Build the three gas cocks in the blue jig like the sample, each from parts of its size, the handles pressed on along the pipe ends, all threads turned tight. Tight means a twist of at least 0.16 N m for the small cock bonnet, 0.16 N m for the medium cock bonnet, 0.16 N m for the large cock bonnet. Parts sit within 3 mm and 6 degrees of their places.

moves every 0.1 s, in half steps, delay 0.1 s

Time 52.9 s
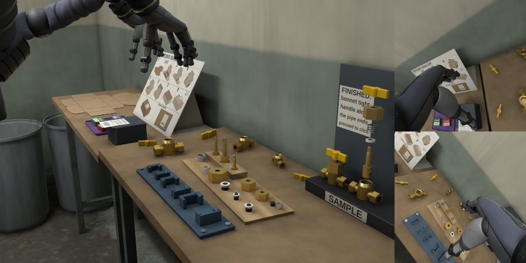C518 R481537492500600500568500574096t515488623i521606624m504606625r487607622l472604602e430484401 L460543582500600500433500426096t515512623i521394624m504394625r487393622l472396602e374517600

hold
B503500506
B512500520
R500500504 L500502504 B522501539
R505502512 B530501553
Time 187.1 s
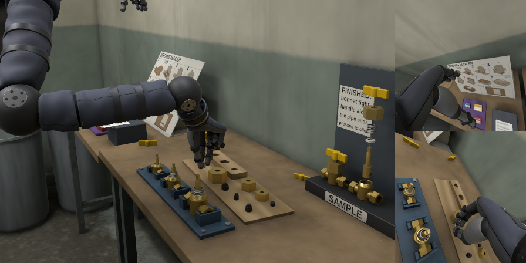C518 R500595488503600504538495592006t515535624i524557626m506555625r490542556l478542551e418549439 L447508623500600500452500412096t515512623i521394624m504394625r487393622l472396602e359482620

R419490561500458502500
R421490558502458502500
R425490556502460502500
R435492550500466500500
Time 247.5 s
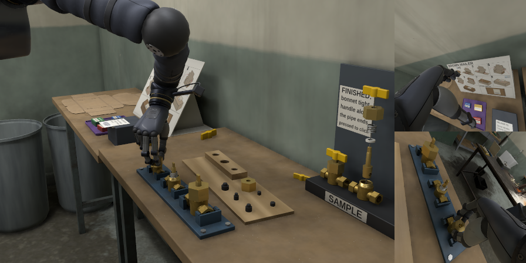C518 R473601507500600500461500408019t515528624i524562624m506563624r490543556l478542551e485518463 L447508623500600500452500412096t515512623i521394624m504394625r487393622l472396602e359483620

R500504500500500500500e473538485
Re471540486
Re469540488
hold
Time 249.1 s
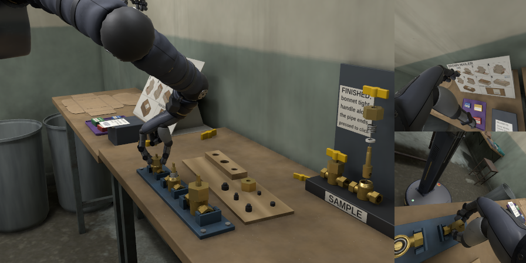C518 R472601508501600500407500537019t516528624i524562624m506563624r490543556l478542551e468517439 L447508623500600500452500412096t515512623i521394624m504394625r487393622l472396602e359482620

R498504502500612500500
R498504502500610500500
R500504502500606500500
R500504502500602500500
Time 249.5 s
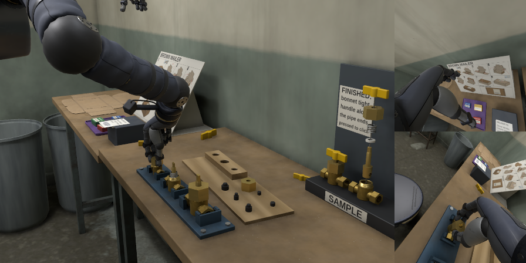C518 R471601508500600499463501593020t515528624i524562624m506563625r490543556l478542551e447519426 L447508623500600500452500412096t515512623i521394624m504394625r487393622l472396602e359482620

R500504502500602500500e368556495
R500504502502604500500
R502504502500604500500
R500504500500606500500e343602591
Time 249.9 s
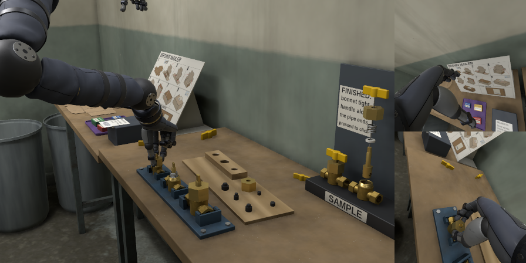C518 R472601508500600500538500593020t515528624i524562624m506563625r490543556l478542551e419530424 L447508623500600500452500412096t515512623i521394624m504394625r487393622l472396602e359482620

R500504500498608500500e381578595
R502506500498608502500e417564595
R502504500500582500500m500487495e452546573
R500504500500540500500
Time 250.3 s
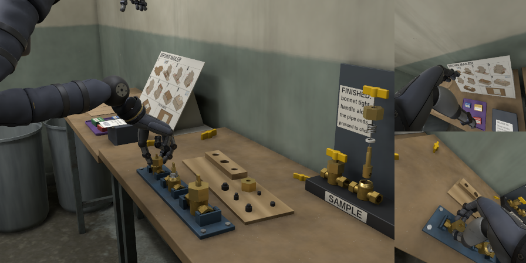C518 R472601509500600499588501548019t514529624i524562624m506564625r490543556l478542551e392548443 L447508623500600500452500412096t515512623i521394624m504394625r487393622l472396602e359482620

hold
R500504498
Rt501518494
Rt500509498i499498500m500494498
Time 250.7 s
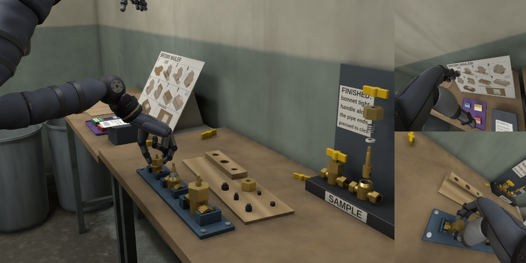C518 R472601509500600500597500522020t514528624i524562624m506564625r490543556l478542551e390551447 L447508623500600500452500412096t515512623i521394624m504394625r487393622l472396602e359482620

Rt500499500i500501500m500500501
Rt500499500i500502500m500502500
Rt500498500i500503500m500503500
Rt500497500i500504500m500503499
Rt500496500m500503500
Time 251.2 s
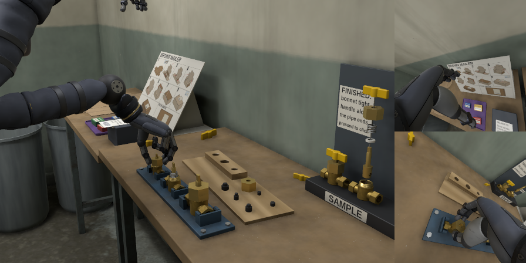C518 R472602508499600500597501522024t514526624i524564624m507567625r490543556l478542551e390551447 L447508623500600500452500412096t515512623i521394624m504394625r487393622l472396602e359482620

Rt500497500i500502500m500502500
Rm500502500r500499502l500499501
R500498500500472500500t501500500i500502501r500497503l500500503
R502498500500428500500t501500500i500503501r500498506l500499503
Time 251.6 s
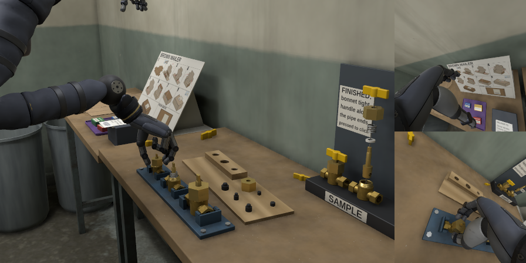C518 R472602508499600500598501522030t514523624i524567624m507569625r490542556l478542551e390551448 L447508623500600500452500412096t515512623i521394624m504394625r487393622l472396602e359482620

R500500496500402500500r500499504l501498506e629394373
R500500496502396502500e633394402
R500498498502400502500r500500502l500500503e631404435
R500496500502406500500r500500502l500500502e634412462
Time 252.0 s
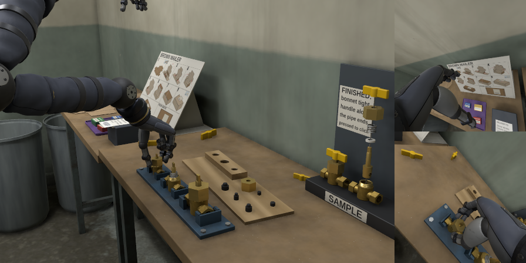C518 R472602508499600499565501576032t515523624i524570625m507570625r490540562l479539557e413533426 L447507623500600500452500412096t515512623i521394624m504394625r487393622l472396602e359482620

R500496502502410500500r500500502e637414482
R500498500502416500500r500500502e616438504
R502500498500420500500r500500502e571484516
R502498498500414500500r500500502e534536528
